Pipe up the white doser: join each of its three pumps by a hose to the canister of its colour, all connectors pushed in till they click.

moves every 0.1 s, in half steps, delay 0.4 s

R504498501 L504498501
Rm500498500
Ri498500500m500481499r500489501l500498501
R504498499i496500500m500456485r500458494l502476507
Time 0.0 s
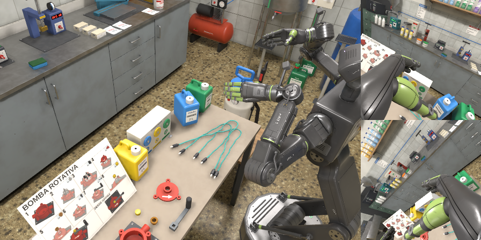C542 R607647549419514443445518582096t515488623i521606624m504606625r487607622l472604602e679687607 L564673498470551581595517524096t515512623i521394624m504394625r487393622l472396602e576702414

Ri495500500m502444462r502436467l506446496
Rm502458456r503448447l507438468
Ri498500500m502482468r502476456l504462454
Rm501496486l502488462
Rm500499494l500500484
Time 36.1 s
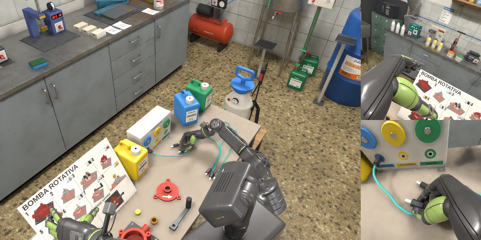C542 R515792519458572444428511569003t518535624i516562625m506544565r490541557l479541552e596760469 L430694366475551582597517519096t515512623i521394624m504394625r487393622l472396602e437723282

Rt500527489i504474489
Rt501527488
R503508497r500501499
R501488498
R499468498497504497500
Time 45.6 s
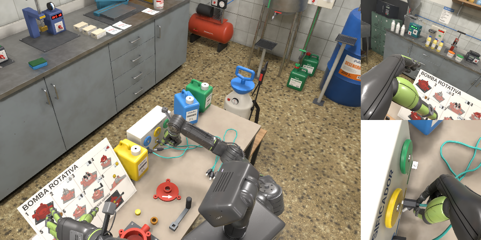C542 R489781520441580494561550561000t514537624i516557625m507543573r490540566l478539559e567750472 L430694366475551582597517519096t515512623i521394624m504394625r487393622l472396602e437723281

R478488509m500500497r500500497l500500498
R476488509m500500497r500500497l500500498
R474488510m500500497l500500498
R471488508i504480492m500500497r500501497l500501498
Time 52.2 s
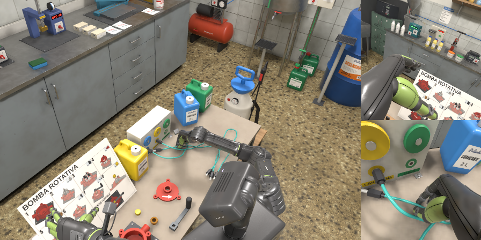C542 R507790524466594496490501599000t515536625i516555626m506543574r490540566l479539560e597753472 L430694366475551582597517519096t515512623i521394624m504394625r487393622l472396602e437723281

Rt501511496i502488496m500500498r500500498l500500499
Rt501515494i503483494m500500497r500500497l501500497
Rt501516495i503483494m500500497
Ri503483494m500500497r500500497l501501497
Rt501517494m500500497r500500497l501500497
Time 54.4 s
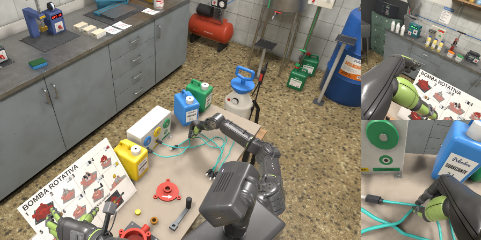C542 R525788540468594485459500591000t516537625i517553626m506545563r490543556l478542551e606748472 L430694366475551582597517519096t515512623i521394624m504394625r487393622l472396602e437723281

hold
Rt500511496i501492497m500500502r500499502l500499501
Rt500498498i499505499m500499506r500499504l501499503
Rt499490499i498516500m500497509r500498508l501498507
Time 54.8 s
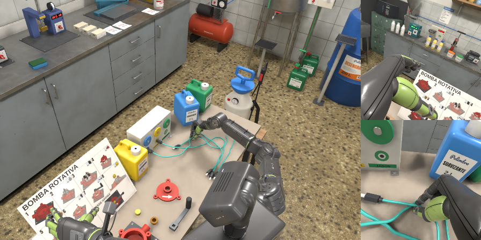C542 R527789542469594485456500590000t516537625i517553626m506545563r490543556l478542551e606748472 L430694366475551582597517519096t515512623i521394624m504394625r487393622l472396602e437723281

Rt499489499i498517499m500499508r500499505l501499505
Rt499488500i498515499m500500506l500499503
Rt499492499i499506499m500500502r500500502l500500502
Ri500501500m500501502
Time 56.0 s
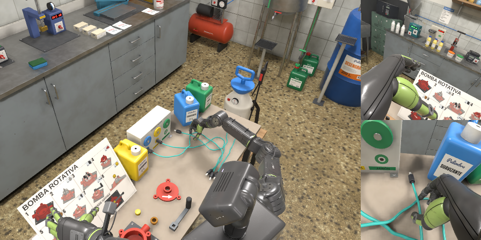C542 R528785542469594485456500590016t516526624i516569625m507544573r490540565l478539558e606747473 L430694366475551582597517519096t515512623i521394624m504394625r487393622l472396602e437723281

R464492469499490504500t500499501i499500500m500500497r500500497l500501498
R480494483m500500497r500501498
R496498495501498502500t499499501i499501501m500500499r500501499
Ri500501501m500500501r500500501l500500501
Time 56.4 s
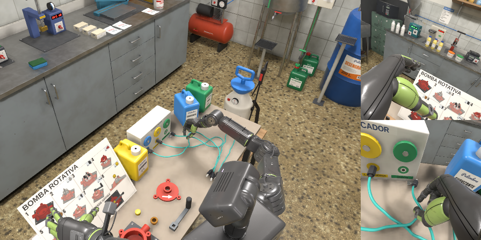C542 R517780533469593482446498584003t516535622i516562624m507544569r490541561l479540555e604746473 L430694366474551582597517519096t515512623i521394624m504394625r487393622l472396602e437723281

R502498499m500500503r500500503l500499502
Rm500500503l500499503
Rr500500502l500500502
Rt499498500i500502500m500500502r500500502l500500502
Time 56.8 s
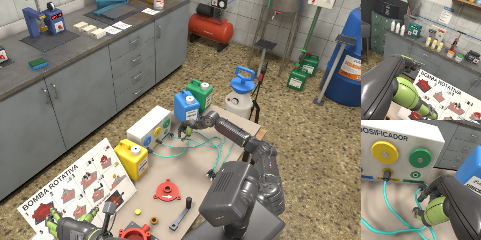C542 R512779529468593481443497582005t516534623i515563624m507544566r490541558l479541553e602747474 L430694366475551582597517519096t515512623i521394624m504394625r487393622l472396602e437723281

Rt499493500i500505500m500499503r500499503
Rt499490500i500507500m499499504r500499503l500500502
Rt499490500m499500502r500499503
Rt499493500i499505500m500500502l500500502
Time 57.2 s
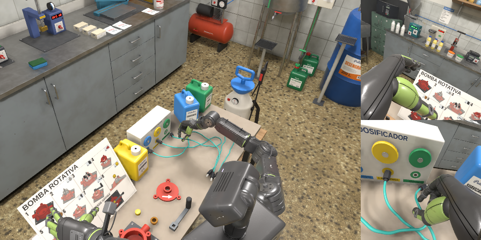C542 R512779529467593481442497582005t516533624i515564625m507543569r490541561l478540556e602747474 L430694366475551582597517519096t515512623i521394624m504394625r487393622l472396602e437723281

Rt500497500i499501500m500501502
Rt500500501l501499501
Rt500501500
hold
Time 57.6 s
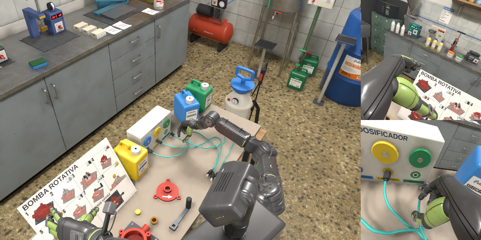C542 R512779529467593481442497582017t515525624i516570625m506543573r490540565l478540558e602747474 L430694366475551582597517519096t515512623i521394624m504394625r487393622l472396602e437723281

hold
R502500499501514502500t500504500i500496500
R502502499499528504500
R502504501499534504500
R502504501499534504500t500503500i500498500
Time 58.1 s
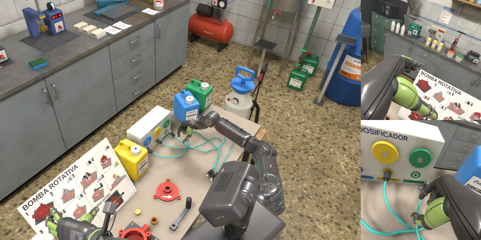C542 R512779529467593481442497582020t515523624i515571625m506543574r490540566l479539559e602747474 L430694366475551582597517519096t515512623i521394624m504394625r487393622l472396602e437723281

R502502501499534504500t501507499i501493499m500500498r500501498l500500499
R502502501497536505500t500501500i500499500m500501500r499500500l500500501
R500502500497536505500t501506499i501494499m500500499r500500499l500500499
R500502500500534506500t499496501i499502501m500500501r500500501l500500501
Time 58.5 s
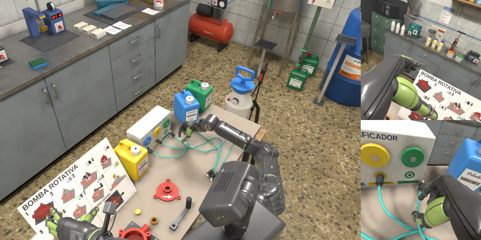C542 R512780530462592488460496592014t515526624i515568625m506543574r490540566l479539559e604748473 L430694366475551582597517519096t515512623i521394624m504394625r487393622l472396602e437723281

R500504500500534506500
R501504502499536504500
R501502502499536504500t500498500i500501500e484508501
R500502500500536506500
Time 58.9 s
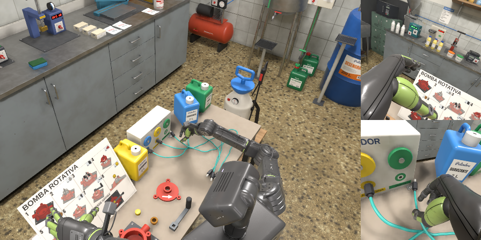C542 R512781531457590496483496598009t515530624i516565625m506544573r490540565l479539559e604750472 L430694366475551582597517519096t515512623i521394624m504394625r487393622l472396602e437723281

R500502500500536506500
R500504500499534504500
R501504502497534505500
R501504502497536505500
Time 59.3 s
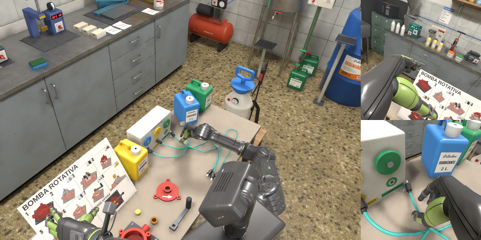C542 R512782532453588510513496599013t515527625i515566626m506543574r490540566l479539560e601753472 L430694366475551582597517519096t515512623i521394624m504394625r487393622l472396602e437723281

R501504502499536504500
R497506503499534504500
R492518507499530504500
R484530511501524504500
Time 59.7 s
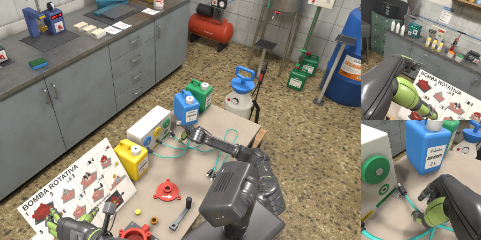C542 R512782532453586520536497593013t515527625i515566625m506543574r490540566l479539560e596756471 L430694366475551582597517519096t515512623i521394624m504394625r487393622l472396602e437723281

R483534513501514502500e465506496
R487528512
R494512508
R500504500
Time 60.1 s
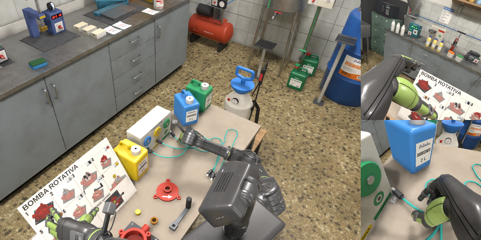C542 R511786534457584532560500580013t515527625i515566625m506543574r490540566l479539560e587759471 L430694366475551582597517519096t515512623i521394624m504394625r487393622l472396602e437723281

hold
Rt500506500i500495500
hold
Rt500506500i500495500
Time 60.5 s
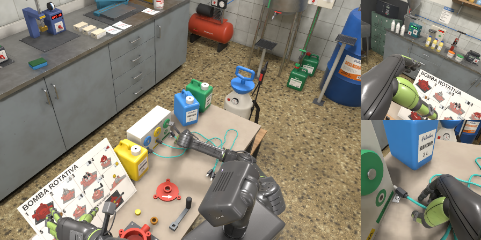C542 R508791537458584534564500577013t515527625i515566625m506543574r490540566l479539560e582760470 L430694366475551582597517519096t515512623i521394624m504394625r487393622l472396602e437723282

Rt500505500i501494500
Rt500505500i501495500
Rt500505500i501494500
Rt500505500i500494500
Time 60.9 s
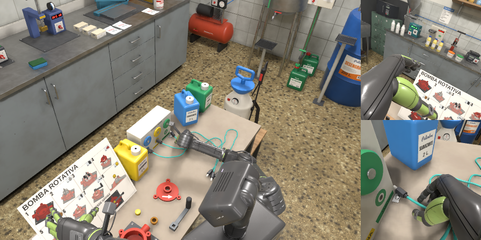C542 R508791536458584534563500577007t515531625i515562626m506543574r490540566l479539560e582760470 L430694366475551582597517519096t515512623i521394624m504394625r487393622l472396602e437723282

Rt500505500i500495500
Rt500505500i501494499
Rt500507499i501493498
Rt500508499i501492498
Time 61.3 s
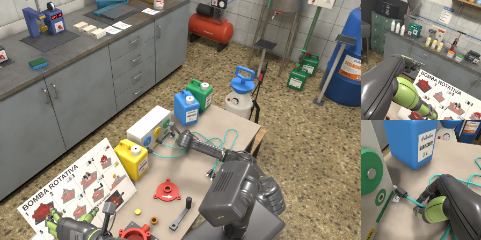C542 R508791536458584534563500577000t515537625i516556626m506543574r490540566l479539560e582760470 L430694366475551582597517519096t515512623i521394624m504394625r487393622l472396602e437723282

Rt501506498i501493498
Rt501511496i502488496m500500498r500500498l500500498
R504498499t502516494i503483494m500500497r500500497l501500497
R516492489498494499500i503483494m500500497
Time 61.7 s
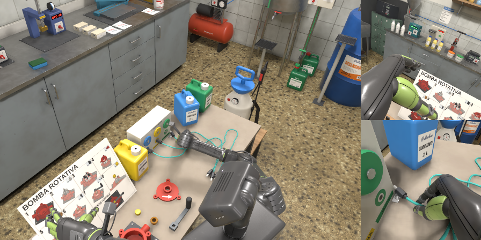C542 R508791536458584534563500577000t515539625i516554626m506543574r490540566l479539560e582760470 L430694366475551582597517519096t515512623i521394624m504394625r487393622l472396602e437723282

R529486479496484495500m500500497r500500497l501501497
R538484479496476493500m500500497r500500497
R536486481495470491500m500500497l500500498
R528488488496464493500m500500497r500500497l500500498
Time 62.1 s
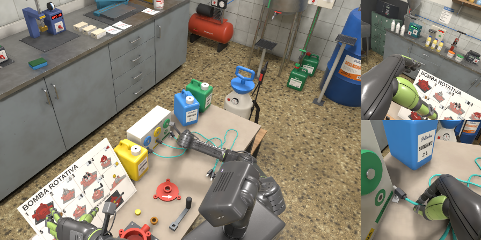C542 R509791536458584534563500578000t515540625i516553626m506544572r490540564l479539558e582760470 L430694366475551582597517519096t515512623i521394624m504394625r487393622l472396602e437723282

R521490494496464493500m500500497l500500498
R520494496496464493500m500500497r500501497l500501498
R518494497498464494500m500500497l500501498
R516494497498464494500
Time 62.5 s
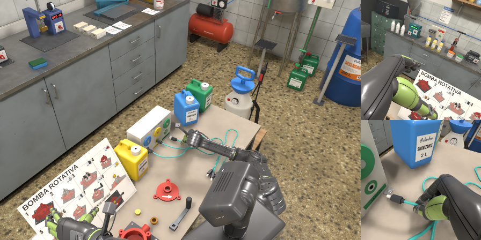C542 R516788531458588523547499588000t516539625i517552626m506544568r490540561l479540555e593758470 L430694366475551582597517519096t515512623i521394624m504394625r487393622l472396602e437723282

R510496499498466492500m500501498r499501498
R499500502498470492500l500501499e508482506
R487504506500476494500m500501499
R489502505501486496500t500508496i501493497m500500502r500500502l500500501
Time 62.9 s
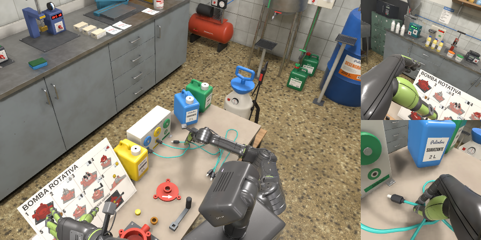C542 R519787530458590509521500598000t516539625i517552626m506544564r491541558l479541552e603755470 L430694366475551582597517519096t515512623i521394624m504394625r487393622l472396602e437723282

R496500501t499494499i499508500m500499507r500499506l501497503
Rt499484499i498520500m500499507l501498505
Rt499484499i498521499m500500506l500499504
Rt500484499i499516499m500500502r500500502l500500503
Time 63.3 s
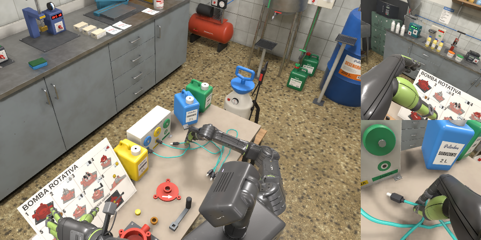C542 R518788530462593500500500600000t516539625i517552626m506545563r490542556l478542551e605752471 L430694366475551582597517519096t515512623i521394624m504394625r487393622l472396602e437723281

Rt500494500i500505500m500500502r500500502
Rt500499500m500500502r500500502l500500502
Ri500499500m500500502r500500502
Rm500500502r500500502l500500502
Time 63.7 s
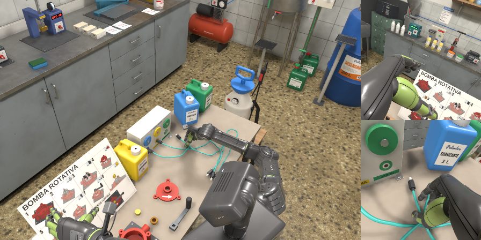C542 R518788530463593500499500600018t515524624i515570625m506544571r490541562l478539556e605752471 L430694366475551582597517519096t515512623i521394624m504394625r487393622l472396602e437723281

Rm500500502
Rl501500501
hold
R502496499500502500500t500504500i500497500
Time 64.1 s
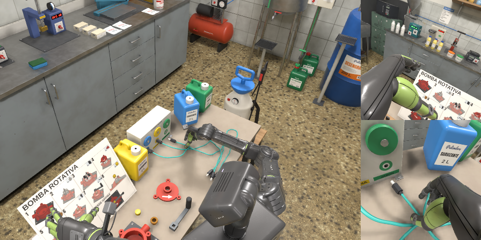C542 R518788530463593500499500600022t515521624i515572625m506544573r490541565l478539558e605752471 L430694366475551582597517519096t515512623i521394624m504394625r487393622l472396602e437723281

R498486499501512504500i500496500m500500499
R494476500504522505500i500497500m499500500
R489476499504526505500t500503500i500496500
R484478501504530507500t500499500i499500500m500500501
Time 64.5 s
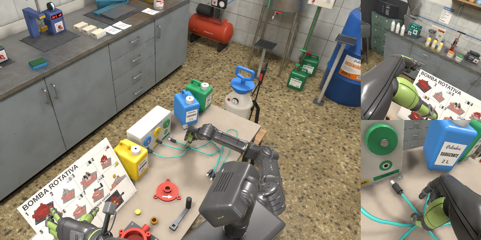C542 R518788530463593500500500600022t515521624i515572625m506544574r490541566l479539559e605752471 L430694366475551582597517519096t515512623i521394624m504394625r487393622l472396602e437723281

R478486502504532507500t500504499i500495499m501500500
R475494501506530507500t500499500i500501500
R475498501506530507500
R475498501504530507500m499500500
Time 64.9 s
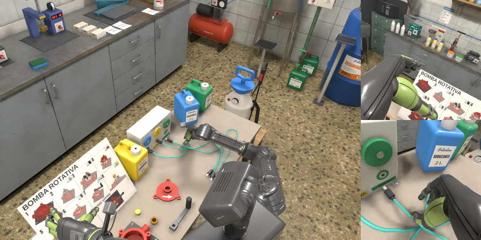C542 R516784531460591508516498599015t515525624i515568625m506543574r490541566l479539559e602752472 L430694366475551582597517519096t515512623i521394624m504394625r487393622l472396602e437723281

R476496503504528505500
R480498502504524505500
R489498499503514503500
hold
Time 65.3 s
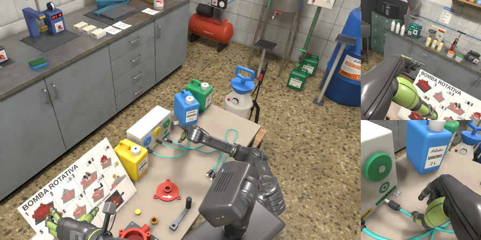C542 R511782532458588522539496592016t515525624i515568625m507543574r490541566l479539559e593755472 L430694366475551582597517519096t515512623i521394624m504394625r487393622l472396602e437723281

hold
hold
hold
R483508505491504505500
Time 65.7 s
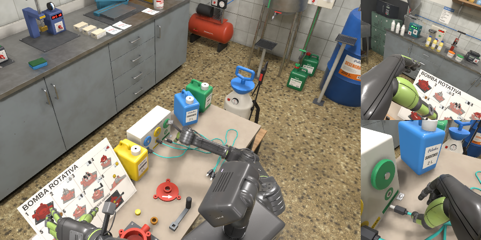C542 R507782532459587529552495585017t515525624i515569625m506543574r490541566l479539559e585757471 L430694366475551582597517519096t515512623i521394624m504394625r487393622l472396602e437723281

R465520510484508509500
R460532512484508511500e453502495
R464536513486508510500e459500495
R478532509
R488526503
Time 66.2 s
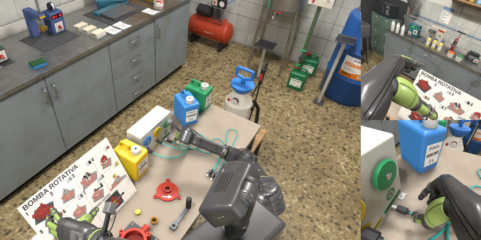C542 R505784533458587526554501584017t515525624i515569625m506543574r490541566l479539559e583758471 L430694366475551582597517519096t515512623i521394624m504394625r487393622l472396602e437723281

R496514501500500500500
hold
Rt500505500i499497500
hold
